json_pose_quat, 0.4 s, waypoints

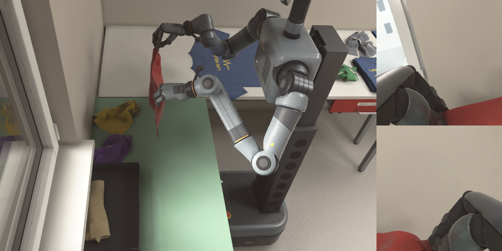R 557 -157 1216, 56 8 -82, 82 -15 55, 0, tips 13 41 123, 23 44 123, 6 54 125, -13 48 121. L 559 109 1153, 47 -34 -81, -88 -27 -39, 0, tips 15 -40 123, 24 -49 124, 6 -49 125, -13 -48 121. Base. Camera 612 1204 2133, -11 -69 -72, -99 8 8
{"right": {"position": [0.557, -0.157, 1.216], "rotation": [0.165, 0.717, 0.630, 0.248], "gripper": 0.000, "thumb": [0.013, 0.041, 0.123], "index": [0.023, 0.044, 0.123], "middle": [0.006, 0.054, 0.125], "ring": [-0.013, 0.048, 0.121]}, "left": {"position": [0.559, 0.109, 1.153], "rotation": [0.017, -0.737, 0.604, -0.304], "gripper": 0.000, "thumb": [0.015, -0.040, 0.123], "index": [0.024, -0.049, 0.124], "middle": [0.006, -0.049, 0.125], "ring": [-0.013, -0.048, 0.121]}, "base": [0.000, 0.000, 0.000]}

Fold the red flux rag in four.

{"right": {"position": [0.556, -0.162, 1.205], "rotation": [0.144, 0.719, 0.631, 0.252], "thumb": [0.021, 0.072, 0.108], "index": [0.022, 0.031, 0.116], "middle": [0.006, 0.041, 0.119]}, "left": {"position": [0.560, 0.122, 1.175], "rotation": [0.062, -0.732, 0.615, -0.287], "thumb": [0.021, -0.071, 0.108], "index": [0.022, -0.031, 0.116], "middle": [0.006, -0.039, 0.120], "ring": [-0.012, -0.048, 0.121]}}
